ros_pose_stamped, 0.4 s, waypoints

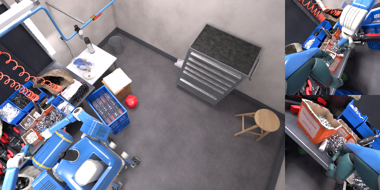R 582 95 5, 0 0 -100, 100 6 0, 3, tips 18 34 106, 18 60 108, 6 43 74. L 496 256 153, 0 0 -100, -87 49 0, 63, tips 15 -8 124, 21 -86 125, 4 -85 126. Base. Camera -360 -236 1559, 25 -33 -91, -81 -59 -1
right_pose: {position: {x: 0.5816, y: 0.0950, z: 0.0054}, orientation: {x: 0.685, y: 0.728, z: -0.002, w: 0.001}}
right_gripper: {position: 0.0028}
right_thumb: {thumb_x: 0.0178, thumb_y: 0.0337, thumb_z: 0.1062}
right_index: {index_x: 0.0184, index_y: 0.0596, index_z: 0.1079}
right_middle: {middle_x: 0.0063, middle_y: 0.0434, middle_z: 0.0744}
left_pose: {position: {x: 0.4959, y: 0.2562, z: 0.1533}, orientation: {x: 0.506, y: -0.862, z: 0.001, w: 0.001}}
left_gripper: {position: 0.0626}
left_thumb: {thumb_x: 0.0150, thumb_y: -0.0078, thumb_z: 0.1242}
left_index: {index_x: 0.0207, index_y: -0.0856, index_z: 0.1253}
left_middle: {middle_x: 0.0044, middle_y: -0.0853, middle_z: 0.1257}
base: {forward: 0.0000, left: 0.0000, turn_left: 0.000}

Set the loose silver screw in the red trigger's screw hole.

right_pose: {position: {x: 0.5813, y: 0.0899, z: -0.0049}, orientation: {x: 0.686, y: 0.728, z: -0.002, w: 0.000}}
right_gripper: {position: 0.0031}
right_thumb: {thumb_x: 0.0173, thumb_y: 0.0334, thumb_z: 0.1064}
right_index: {index_x: 0.0183, index_y: 0.0595, index_z: 0.1080}
right_middle: {middle_x: 0.0063, middle_y: 0.0431, middle_z: 0.0743}
left_gripper: {position: 0.0623}
left_thumb: {thumb_x: 0.0149, thumb_y: -0.0076, thumb_z: 0.1242}
left_index: {index_x: 0.0206, index_y: -0.0857, index_z: 0.1253}
left_middle: {middle_x: 0.0044, middle_y: -0.0859, middle_z: 0.1256}
base: {forward: -0.0001, left: 0.0001, turn_left: 0.000}
